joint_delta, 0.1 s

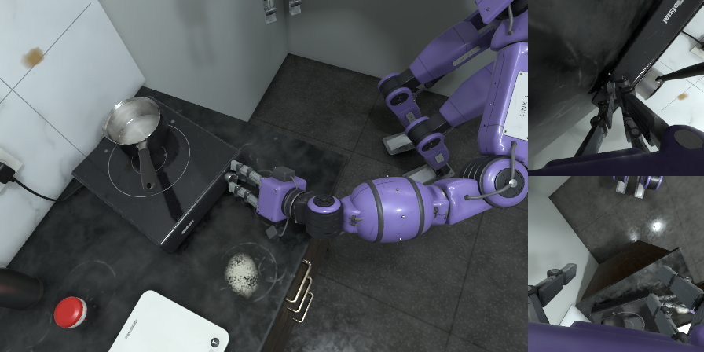R joints 129 56 -53 95 -77 115 -106, 574 -46 277, 0 0 -100, 0 100 0, 128. L joints 63 62 -14 77 117 -51 -105, 774 226 55, 52 -78 -35, 75 22 63, 11. Torso joints 269. Camera 754 658 841, -4 -47 -88, -94 32 -13

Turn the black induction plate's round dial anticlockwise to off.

L508506489494510501589499
